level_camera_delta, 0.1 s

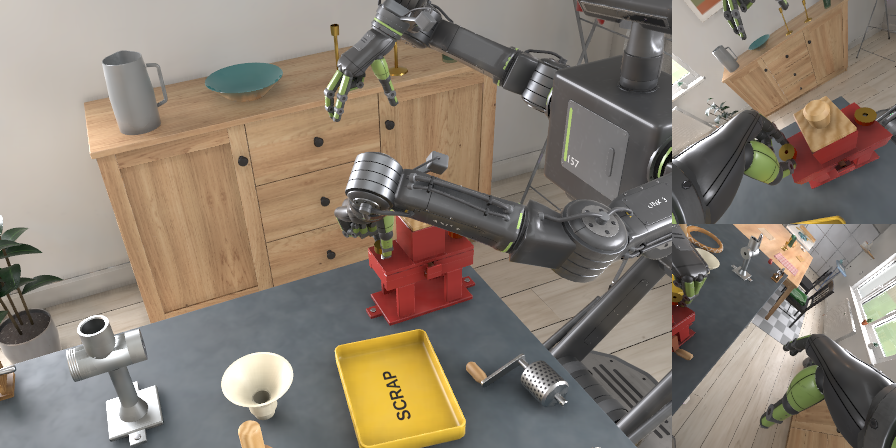R 10 518 1139, 0 100 0, -94 0 -34, 96, tips 15 -12 123, 24 105 124, 6 106 125, -10 40 66, -21 39 60. L 21 637 864, 16 99 6, 35 0 -94, 10, tips 15 -30 124, 17 -64 126, 6 -44 67, -10 -40 60, -21 -40 54. Base. Camera 779, -5 56 82, 100 8 0

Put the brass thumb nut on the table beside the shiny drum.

R500500500t500500500i500500500m500500500r500500500l500500500 L500496500500500500490t503478492i503523492m500500497r500500498l500499498 B500500500
